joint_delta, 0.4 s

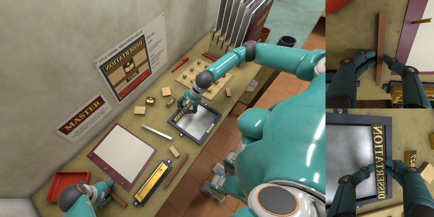R joints 71 38 -64 110 59 -82 82, 439 -10 35, 22 21 -95, 97 -1 22, 22, tips 0 -19 145, 12 19 147, -12 19 147. L joints 57 85 -62 77 -78 70 -79, 452 516 21, 1 -11 -99, 14 -98 11, 16, tips 0 16 145, 12 -17 146, -12 -17 146. Torso joints 471. Base. Camera 214 351 740, 39 -35 -85, -76 -64 -8

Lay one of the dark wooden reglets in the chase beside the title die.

R501500500503501498502506t500497500i500503500m500503500 L500500500500500500500484t500497500i500503500m500503500 B500500500
